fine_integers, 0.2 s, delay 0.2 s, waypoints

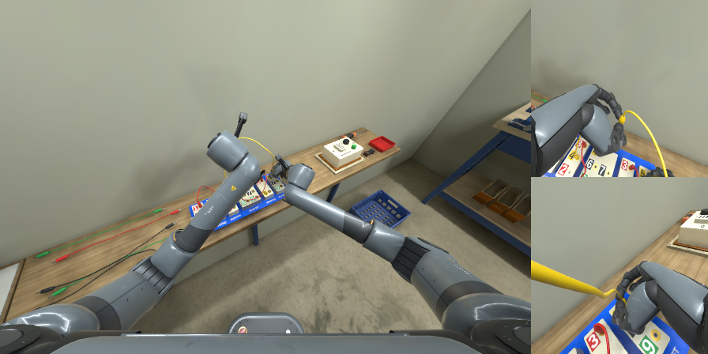R 660 -28 64, 26 68 -69, 85 -49 -16, 0, tips 17 34 107, 24 49 106, 6 45 63, -14 43 56. L 605 95 230, 58 -41 -70, -44 -89 16, 0, tips 17 -36 108, 25 -56 110, 6 -45 64, -14 -44 56. Base. Head 0 48. Camera 125 0 623, 67 0 -74, 0 -100 0
65982,-2809,6410,-21973,-11706,-8157,0,1729,3449,10702,2413,4866,10622,560,4498,6289,-1355,4266,5618,60494,9541,22952,25847,-5117,10136,0,1708,-3582,10778,2478,-5649,10959,560,-4479,6352,-1363,-4353,5616,0,0,0,-15,8361

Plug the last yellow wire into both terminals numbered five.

65845,-2852,6170,-22195,-11601,-7981,0,1804,3887,10501,2464,5087,10636,560,4348,6789,-1355,4166,5969,60778,9525,22800,25870,-5063,10096,0,2064,-4873,9987,2377,-4541,10264,560,-4492,6267,-1350,-4324,5547,-4,0,-14,-49,8392
